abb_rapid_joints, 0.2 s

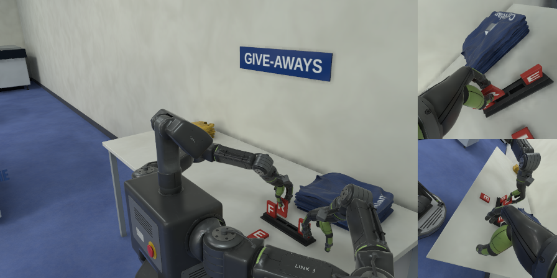R joints 89 65 -78 110 117 -71 -41, 407 -199 168, 2 1 -100, 9 100 1, 66, tips 15 6 124, 24 87 125, 6 87 125, -10 40 66, -22 39 60. L joints 92 32 -92 99 56 -76 73, 558 95 108, 0 2 -100, -100 -2 0, 6, tips 15 -36 124, 24 -57 125, 6 -57 125, -10 -43 56, -22 -42 51. Torso joints 348. Base. Camera -341 -766 828, 51 79 -34, 83 -55 -3
T_ROB_R: MoveAbsJ [89.0,64.9,-77.8,110.3,117.0,-71.0,-41.4], vmax, fine, tool0;
T_ROB_R: g_MoveTo 65.9;
T_ROB_R: Set_thumb [15.0,6.4,124.4];
T_ROB_R: Set_index [23.5,87.3,125.4];
T_ROB_R: Set_middle [6.2,87.2,125.4];
T_ROB_R: Set_ring [-9.9,40.1,65.7];
T_ROB_R: Set_little [-21.6,39.3,59.5];
T_ROB_L: MoveAbsJ [91.5,31.6,-92.4,98.9,55.6,-76.5,72.8], vmax, fine, tool0;
T_ROB_L: g_MoveTo 6.2;
T_ROB_L: Set_thumb [15.4,-35.9,123.8];
T_ROB_L: Set_index [23.6,-56.9,125.5];
T_ROB_L: Set_middle [6.0,-57.2,125.1];
T_ROB_L: Set_ring [-10.0,-43.2,56.1];
T_ROB_L: Set_little [-21.8,-41.9,51.3];
Set_torso [348.4];
Set_base [0.0,0.0,0.0];

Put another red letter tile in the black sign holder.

T_ROB_R: g_MoveTo 66.3;
T_ROB_R: Set_thumb [15.1,6.1,124.3];
T_ROB_R: Set_index [23.5,87.5,125.4];
T_ROB_R: Set_middle [6.2,87.4,125.5];
T_ROB_R: Set_ring [-9.9,40.1,65.3];
T_ROB_R: Set_little [-20.9,39.3,58.9];
T_ROB_L: MoveAbsJ [89.5,31.5,-93.1,98.8,53.4,-75.3,73.8], vmax, fine, tool0;
T_ROB_L: g_MoveTo 0.0;
T_ROB_L: Set_thumb [19.1,-61.0,112.8];
T_ROB_L: Set_index [20.7,-42.1,119.1];
T_ROB_L: Set_middle [5.3,-44.6,118.6];
T_ROB_L: Set_ring [-10.3,-42.7,55.6];
T_ROB_L: Set_little [-21.5,-41.9,51.2];
